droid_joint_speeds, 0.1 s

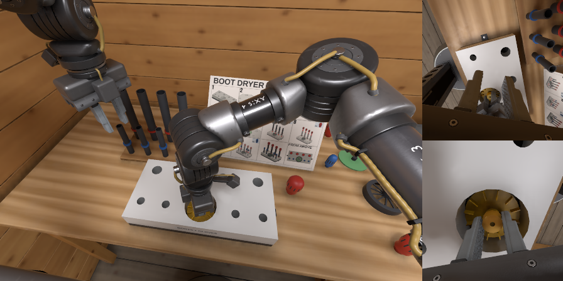R joints 101 -14 -105 108 -70 5 98, 347 74 67, 0 0 -100, -91 -41 0, 26. L joints 143 39 -117 125 -74 37 54, 410 270 307, 1 0 -100, 88 -47 0, 28. Torso joints 702. Base. Camera 129 12 579, 68 10 -73, 14 -99 0

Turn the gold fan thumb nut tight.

[0.10, -0.05, -0.11, 0.01, 0.14, 0.04, 2.18, 0.82, 0.00, 0.01, 0.00, 0.02, 0.00, -0.01, 0.01, 0.74, 0.003, 0.000, 0.000, 0.00]
